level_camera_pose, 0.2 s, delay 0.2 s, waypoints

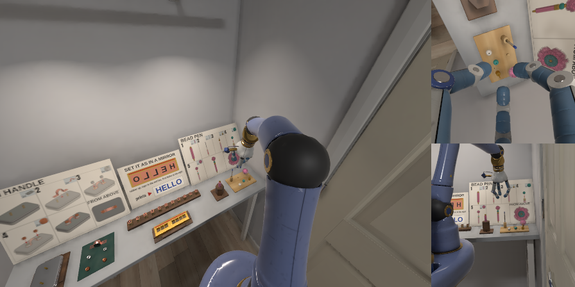R 120 506 551, -13 96 24, 26 -20 94, 30, tips 0 -25 147, 19 11 147, -19 11 147. Base. Camera 729, 0 58 82, 100 0 0
R530627388487596524526480594030t500500500i500500500m500500500 B500500500

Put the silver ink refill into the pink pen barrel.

R526634402498600502497498600000t500516494i481489490m519489490
